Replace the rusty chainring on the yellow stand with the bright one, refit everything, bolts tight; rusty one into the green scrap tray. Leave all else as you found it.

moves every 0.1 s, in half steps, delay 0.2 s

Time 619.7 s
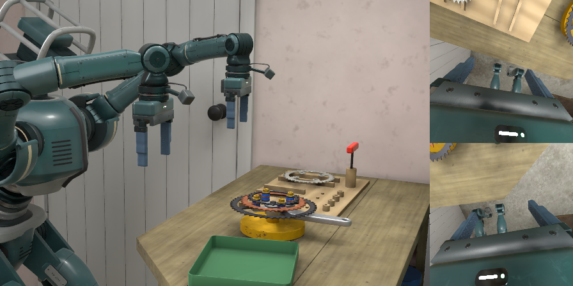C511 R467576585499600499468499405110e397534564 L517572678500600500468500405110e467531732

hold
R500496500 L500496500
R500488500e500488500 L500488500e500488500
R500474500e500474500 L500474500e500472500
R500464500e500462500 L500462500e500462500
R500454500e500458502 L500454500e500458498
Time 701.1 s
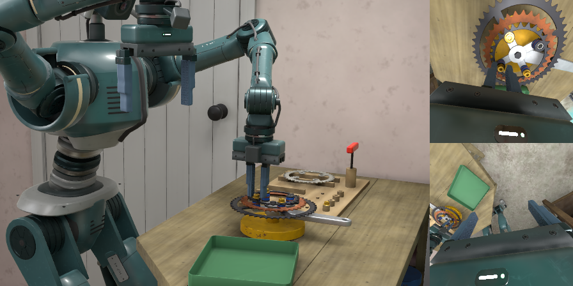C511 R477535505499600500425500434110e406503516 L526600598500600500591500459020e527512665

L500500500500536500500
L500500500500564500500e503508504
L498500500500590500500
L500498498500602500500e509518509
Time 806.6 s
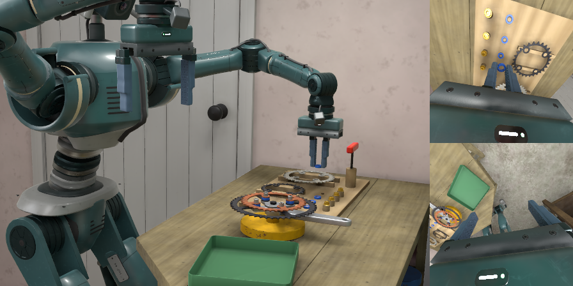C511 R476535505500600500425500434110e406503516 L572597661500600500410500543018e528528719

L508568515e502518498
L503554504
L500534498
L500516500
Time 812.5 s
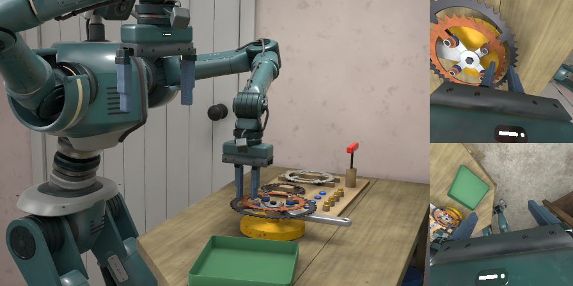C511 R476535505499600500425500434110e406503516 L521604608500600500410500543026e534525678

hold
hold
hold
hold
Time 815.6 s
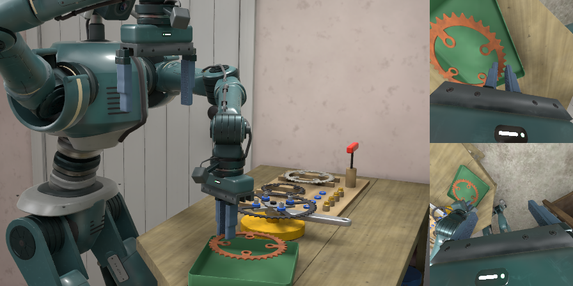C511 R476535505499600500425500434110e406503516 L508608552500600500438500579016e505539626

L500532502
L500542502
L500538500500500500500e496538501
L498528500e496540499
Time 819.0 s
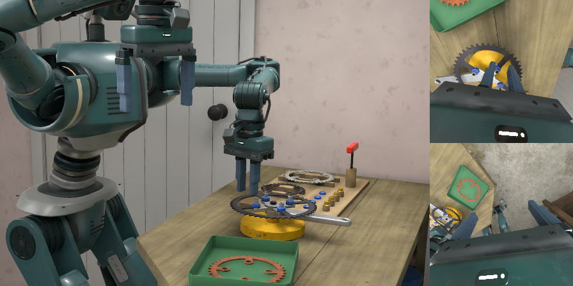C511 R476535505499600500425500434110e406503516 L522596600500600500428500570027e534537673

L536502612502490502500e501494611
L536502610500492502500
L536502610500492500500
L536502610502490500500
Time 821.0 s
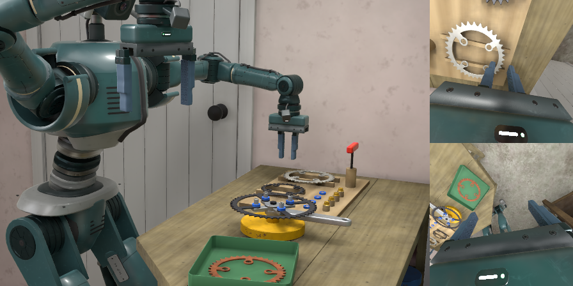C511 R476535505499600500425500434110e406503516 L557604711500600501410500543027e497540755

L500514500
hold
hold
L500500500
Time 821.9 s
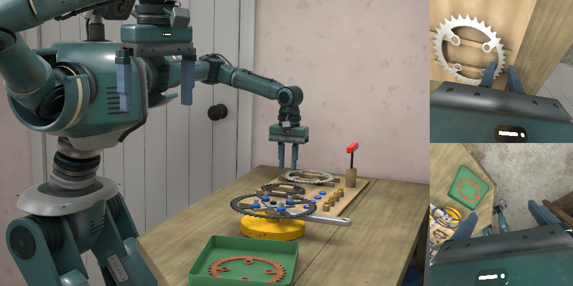C511 R476535505499600500425500434110e406503516 L557612712500600500410500543027e498540754

L500518500
L500514498
hold
hold
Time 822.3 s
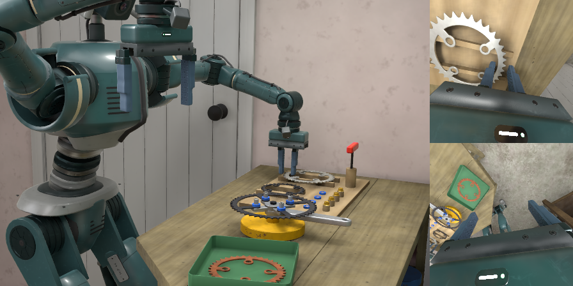C511 R476535505499600500425500434110e406503516 L557616712500600500410500543027e499541754

L500500502500500500473
hold
hold
hold
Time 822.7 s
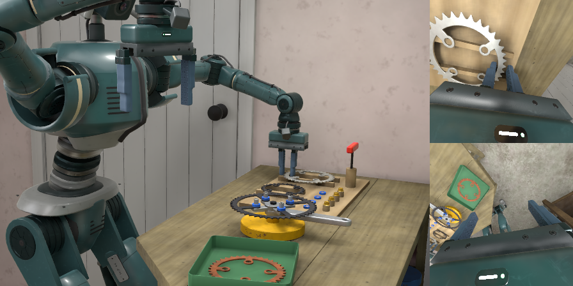C511 R476535505499600500425500434110e406503516 L557616712500600500410500543017e499541754

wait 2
L500492500
L500482500
L502464498
L500448498
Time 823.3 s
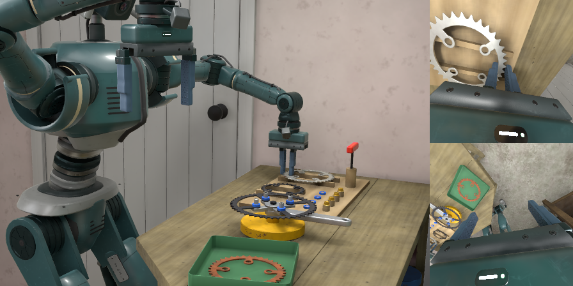C511 R476535505499600500425500434110e406503516 L557614712500600501410500543016e498541754

L497434494
L494428483
L485442458
L477462432
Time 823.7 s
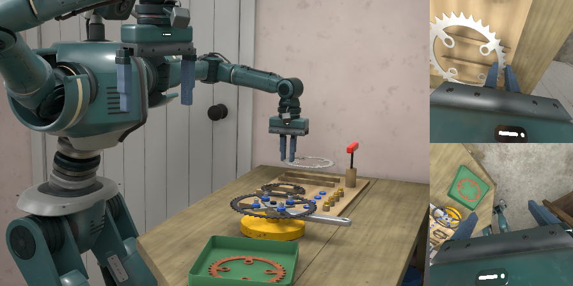C511 R476535505499600500425500434110e406503516 L556601710500600500410500543016e497540755

L469480411
Re500500500 L463494398e544492470
L460500394
L462498394
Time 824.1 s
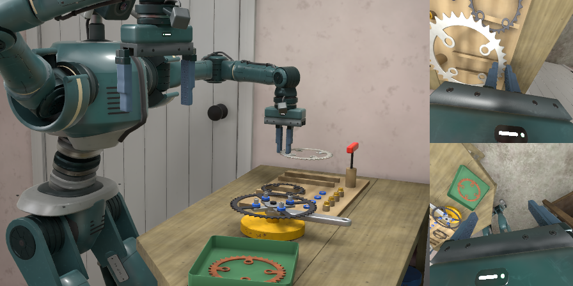C511 R476535505499600500425500434110e406503516 L550596692500600501410500543016e504539750

L460500392
L462500392
L462500394
L462498394e557494421
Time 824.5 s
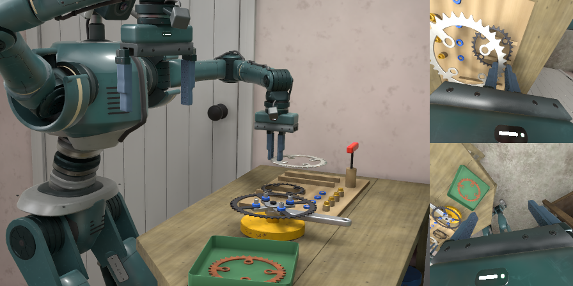C511 R476535505499600500425500434110e406503516 L543596671500600501410500543016e514538742

L462498394e555492408
L462500394e549494406
L462500394e541494401
L462500394e534498396
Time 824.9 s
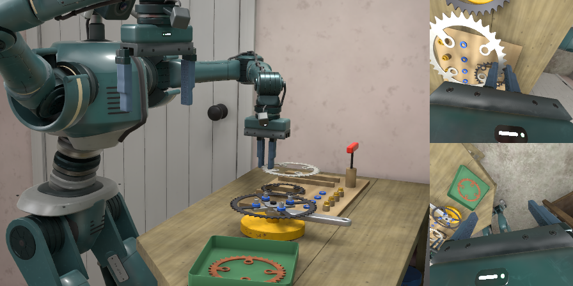C511 R476535505499600500425500433110e406503516 L533596644500600501410500543016e529537718

L462498394e526500395
L463498396e516500391
L468500409e507498402
L474500426
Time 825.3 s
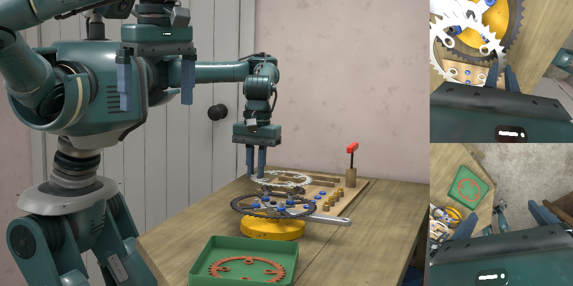C511 R476535505499600500425500434110e406503516 L525596621500600500409500543016e535536694

L482500451
L490504472
L496506487
hold
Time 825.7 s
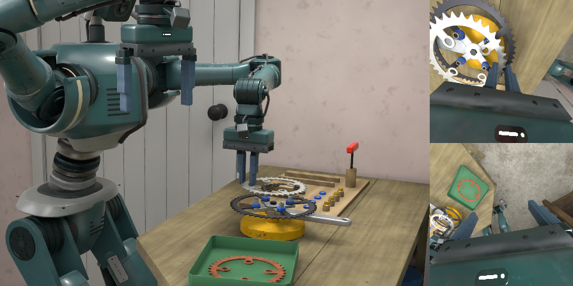C511 R476535505499600500425500433110e406503516 L521596609500600500410500543016e536536683

hold
hold
L502506500
L502516500
L500520500
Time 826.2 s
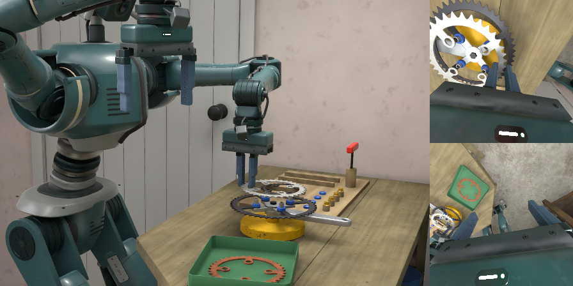C511 R476535505499600500425500434110e406503516 L521597608500600500410500543016e535537681

L500518500
L500512500
L500508500
L500506500
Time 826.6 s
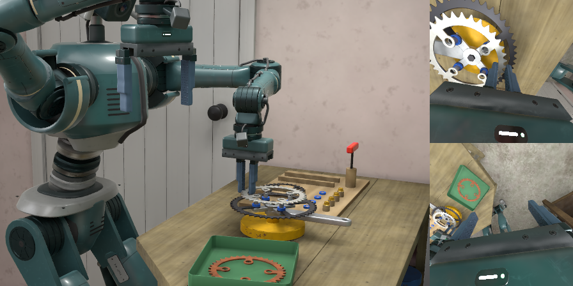C511 R476535505499600500425500434110e406503516 L521601608500600500410500543016e536539681

L500506500
hold
hold
hold
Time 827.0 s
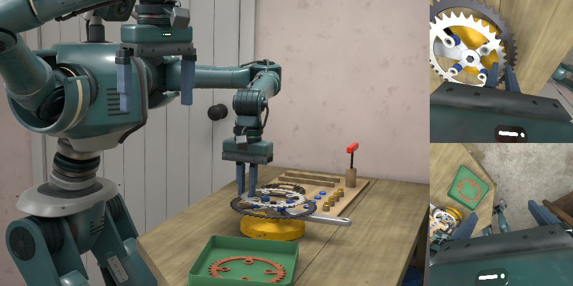C511 R476535505499600500425500434110e406503516 L521603608500600500410500543016e536540681

L500502500
L500506500
L500510500
L500508500
hold
L502500500498500500500
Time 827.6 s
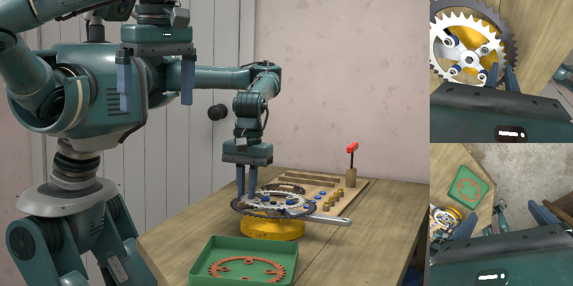C511 R476535505499600500425500434110e406503516 L521604608500600500410500543016e535541681

hold
hold
L498500500500500500510
hold
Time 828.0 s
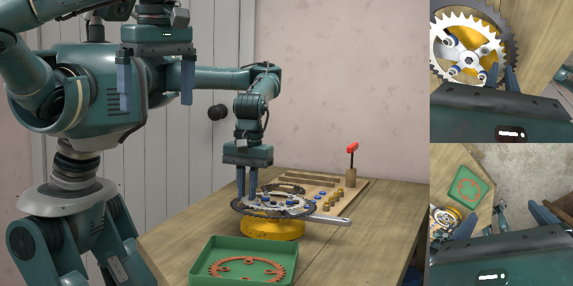C511 R476535505499600500425500434110e406503516 L521605608500600499410500543016e536541681

hold
hold
hold
hold
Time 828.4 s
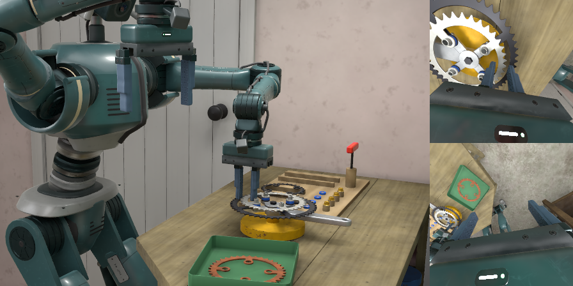C511 R476535505499600500425500434110e406503516 L521605608500600499410500543026e536541681

L502490500
L507478505
L522468515
L538464529500500500503
L561474544e501482553
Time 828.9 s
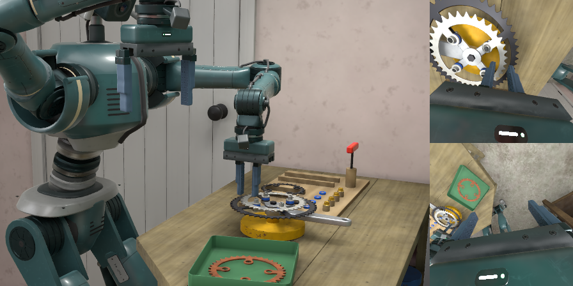C511 R476535505499600500425500434110e406503516 L523600610500600499410500543026e536539684

Re498498498 L579488557e498488560
L589498562502500500500e496498562
L590502564e494504558
Re502498500 L591500562e493500552
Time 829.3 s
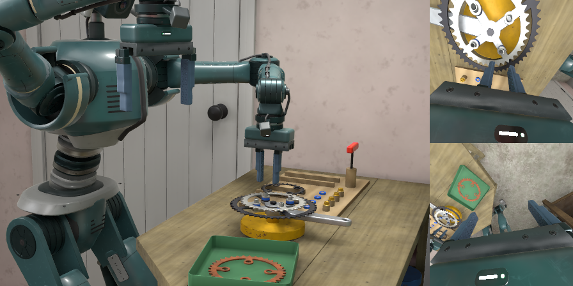C511 R476536505499600500425500434110e406503516 L539597622500600500410500543029e535537696

L587508562e492504541
L572526550e494512529
L554544537500500498500
L531560522
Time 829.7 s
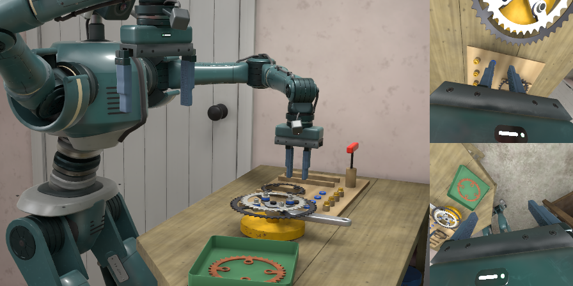C511 R476535505499600500425500434110e406503516 L557599635499600500410500543029e534538705

L513566510
L504552501
L500530500
L500514500
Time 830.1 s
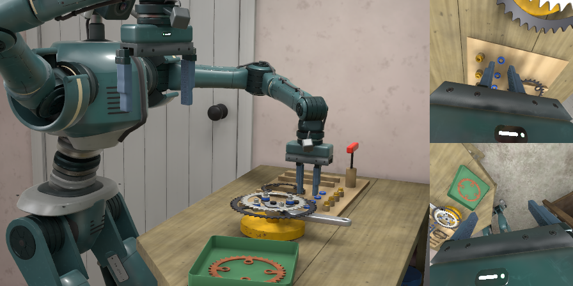C511 R476535505499600500425500434110e406503516 L562612638500600500410500543029e533544706

hold
hold
hold
L498504498500500500497
L498510498
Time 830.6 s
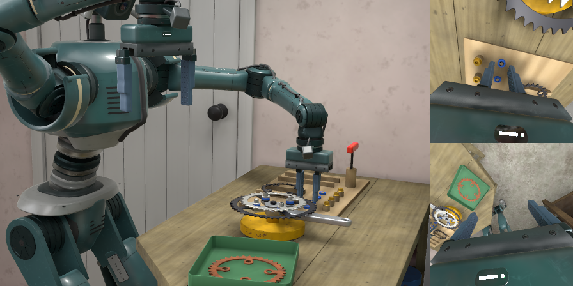C511 R476535505499600500425500434110e406503516 L562614638500600500410500543029e533545706

L500516500
L500518500
L500516500
L500512500
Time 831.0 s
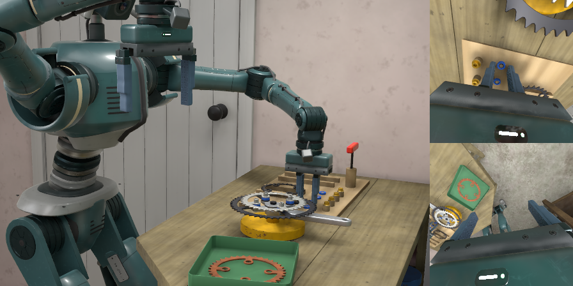C511 R476535505499600500425500434110e406503516 L561617638500600500410500543026e533546705

hold
L500502500
L502500500500500500489
hold
